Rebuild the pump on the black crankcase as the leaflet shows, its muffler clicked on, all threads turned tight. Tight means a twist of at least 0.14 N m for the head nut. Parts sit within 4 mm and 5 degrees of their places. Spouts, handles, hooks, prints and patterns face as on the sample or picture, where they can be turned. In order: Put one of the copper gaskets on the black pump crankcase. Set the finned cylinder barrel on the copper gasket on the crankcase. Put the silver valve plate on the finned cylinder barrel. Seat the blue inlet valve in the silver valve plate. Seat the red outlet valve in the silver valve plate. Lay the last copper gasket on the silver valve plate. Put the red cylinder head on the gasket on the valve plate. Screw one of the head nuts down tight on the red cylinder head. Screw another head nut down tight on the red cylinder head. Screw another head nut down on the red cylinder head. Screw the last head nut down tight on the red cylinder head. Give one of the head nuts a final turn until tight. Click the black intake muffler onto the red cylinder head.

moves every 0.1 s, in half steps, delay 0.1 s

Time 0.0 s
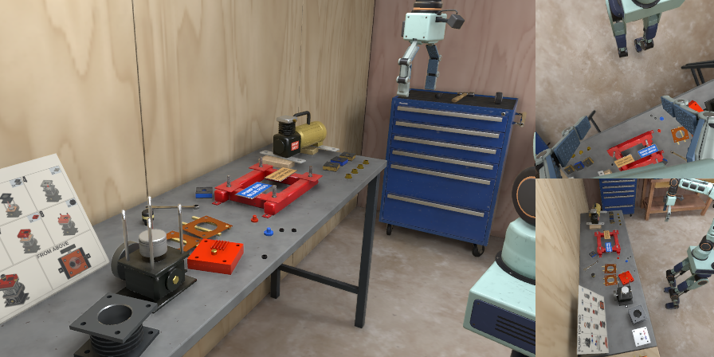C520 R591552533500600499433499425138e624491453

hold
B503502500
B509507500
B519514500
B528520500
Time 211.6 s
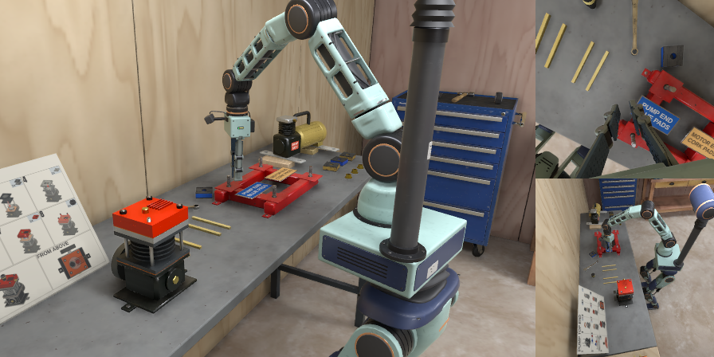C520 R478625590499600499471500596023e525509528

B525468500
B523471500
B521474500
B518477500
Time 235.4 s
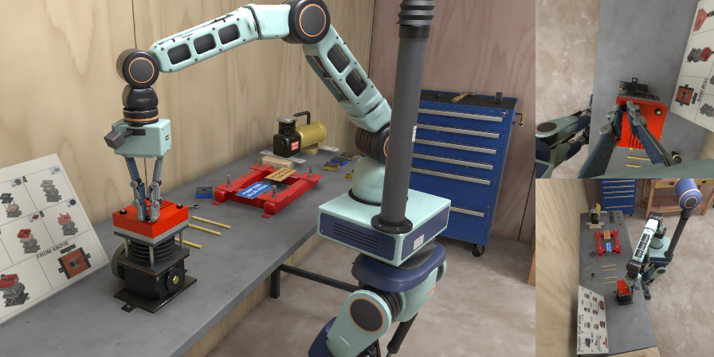C520 R443603464501600500402501521012e519511504

R501498499500550500500
R501498499500518500511
R501498499500500500500
R500500500500490500500
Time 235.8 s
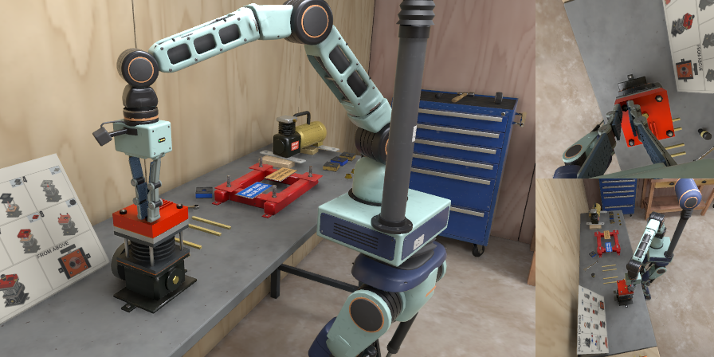C520 R443602464501600500413501549023e520511501

R499502501500462500500
R499502501500430500500
R500500503500406500500
R501500501500392500500
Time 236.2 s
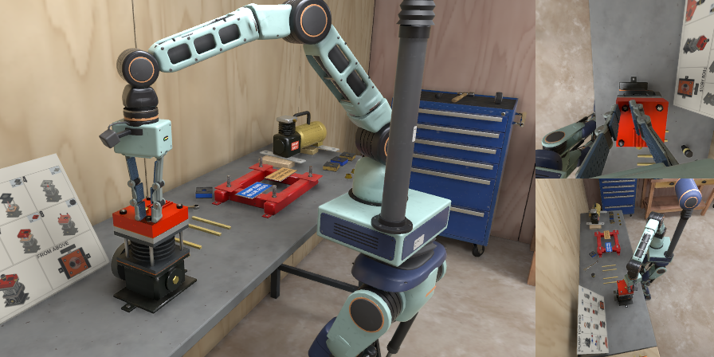C520 R443602464501600500401501515023e519511503

R500500500500388500500
R500500500500388500500
R500500500500388500500
R500500500500388500500
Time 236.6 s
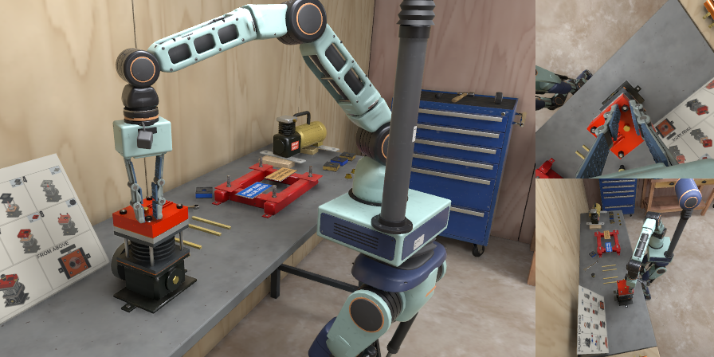C520 R443602464501600500422500437023e517512507

R500500500500388500500
R500500500500388500500
R500500500500390500500
R500502500500388500500
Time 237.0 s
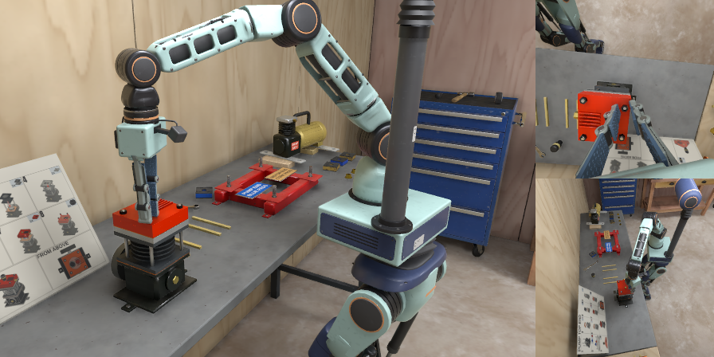C520 R443602464501600500495500400023e515512511

R500502500500388500500
R500500500500390500500
R500500500500388500500
R500500500500386500500e483514526
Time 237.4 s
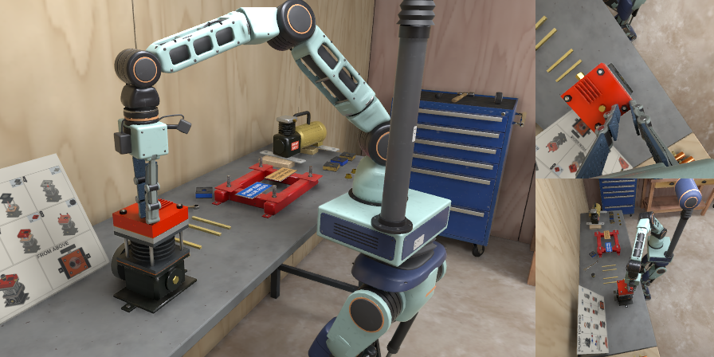C520 R443602464501600499570499429023e512514515

R500500500500388500500
R499500501500390500500
R500500500500390500500
R500500500500388500500
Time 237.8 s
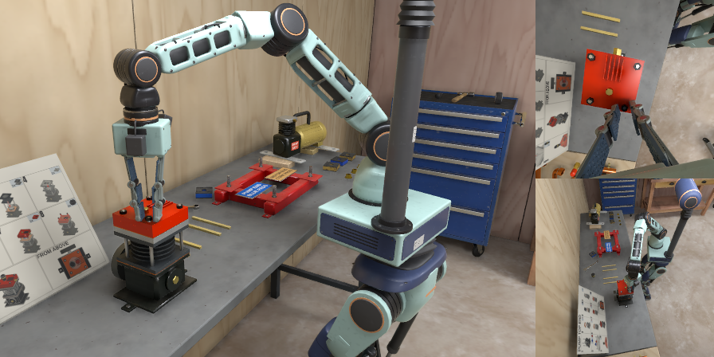C520 R443602464501600500600499505023e509517521

R500500500500388500500
R500502500500388500500
R500500500500388500500
R501500499500390500500
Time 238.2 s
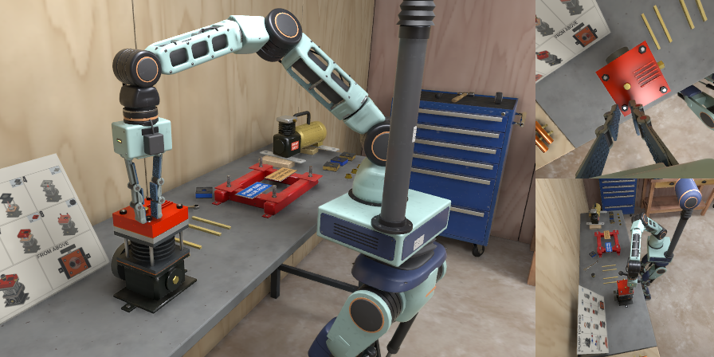C520 R443602464501600500563499577023e506520525

R500500500500400500500e483520520
R500502500500416500500
R500502500500450500500
R501500499500482500477
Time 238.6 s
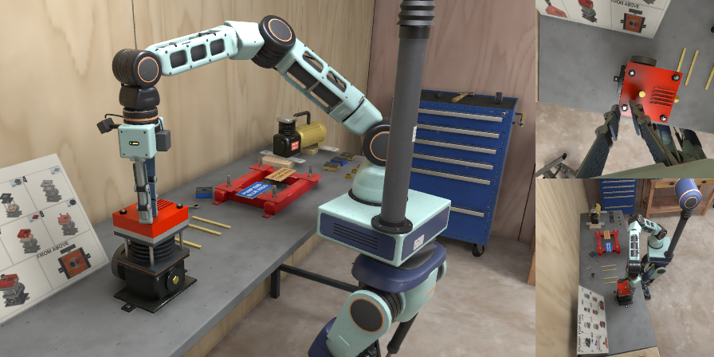C520 R443602464501600500501500600023e503524528

hold
R500500500500504500500
hold
R499500499
